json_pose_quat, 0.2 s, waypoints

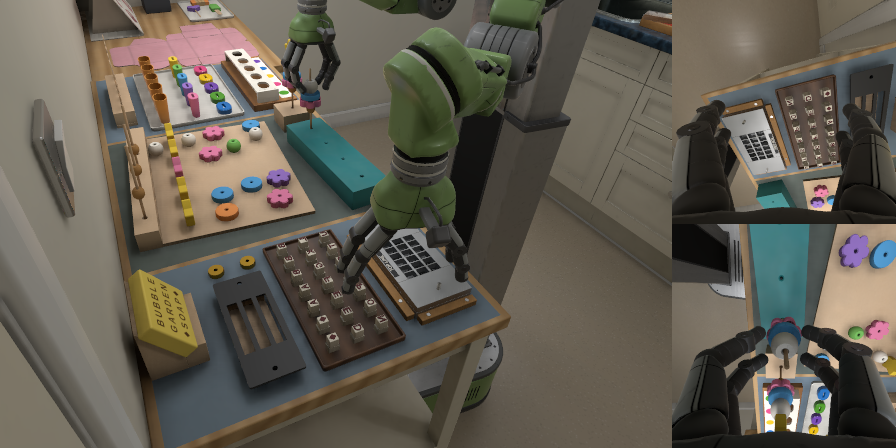R 288 -162 156, 4 2 -100, 98 17 4, 39, tips 19 -28 147, 18 28 147, -18 28 147, -18 -28 147. L 347 424 148, 0 0 -100, 98 -18 0, 126, tips 18 74 147, 18 -74 147, -18 -74 147, -18 74 147. Base. Camera 581 799 576, -27 -72 -64, -94 34 2
{"right": {"position": [0.288, -0.162, 0.156], "rotation": [0.007, 0.645, 0.764, 0.021], "gripper": 0.039, "thumb": [0.019, -0.028, 0.147], "index": [0.018, 0.028, 0.147], "middle": [-0.018, 0.028, 0.147], "ring": [-0.018, -0.028, 0.147]}, "left": {"position": [0.347, 0.424, 0.148], "rotation": [0.000, -0.769, -0.639, 0.001], "gripper": 0.126, "thumb": [0.018, 0.074, 0.147], "index": [0.018, -0.074, 0.147], "middle": [-0.018, -0.074, 0.147], "ring": [-0.018, 0.074, 0.147]}, "base": [0.000, 0.000, 0.000]}

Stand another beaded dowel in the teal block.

{"right": {"position": [0.289, -0.163, 0.176], "rotation": [0.013, 0.645, 0.764, 0.028], "index": [0.018, 0.027, 0.147]}}
